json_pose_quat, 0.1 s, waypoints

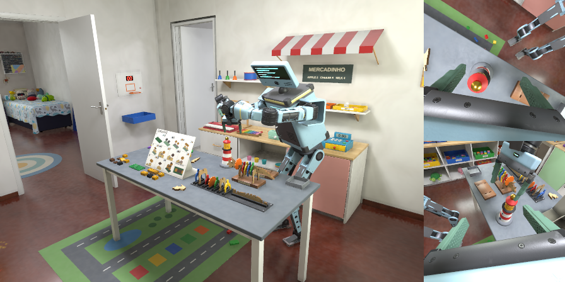R 472 -194 337, 2 84 -55, 95 15 27, 110. L 511 -27 263, -25 -24 -94, -71 70 1, 110. Base. Camera 1330 1766 785, -33 -90 -29, -94 35 -3
{"right": {"position": [0.472, -0.194, 0.337], "rotation": [0.273, -0.522, -0.708, -0.389], "gripper": 0.110}, "left": {"position": [0.511, -0.027, 0.263], "rotation": [0.165, 0.383, -0.907, 0.062], "gripper": 0.110}, "base": [0.000, 0.000, 0.000]}

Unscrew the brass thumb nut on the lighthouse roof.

{"right": {"position": [0.472, -0.193, 0.337], "rotation": [0.271, -0.522, -0.708, -0.391]}, "left": {"position": [0.543, -0.026, 0.270], "rotation": [0.058, 0.385, -0.921, 0.017]}}
